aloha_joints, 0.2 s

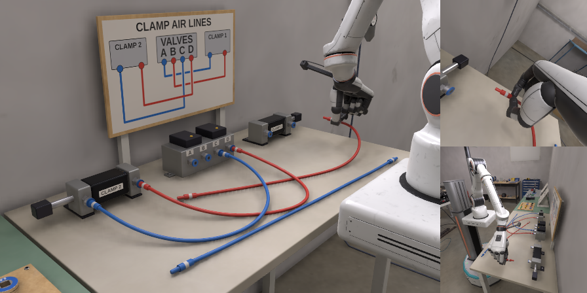R joints 35 27 115 -89 32 117, 510 -426 62, 12 -7 -99, 5 -100 8, 0, tips 24 55 154, 27 75 156, 9 64 89, -15 61 79, -31 60 72. Torso joints 522. Base. Camera -125 802 473, 65 -68 -34, -72 -69 -1
[0.616, 0.474, 2.009, -1.555, 0.562, 2.044, 0.00, 0.024, 0.055, 0.154, 0.027, 0.075, 0.156, 0.009, 0.064, 0.089, -0.015, 0.061, 0.079, -0.031, 0.060, 0.072, 0.522, 0.000, 0.000, 0.000]

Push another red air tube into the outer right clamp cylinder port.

[0.540, 0.530, 1.923, -1.363, 0.639, 1.853, 0.00, 0.028, 0.077, 0.142, 0.031, 0.055, 0.143, 0.009, 0.063, 0.090, -0.015, 0.062, 0.079, -0.030, 0.059, 0.072, 0.522, 0.000, 0.000, 0.000]
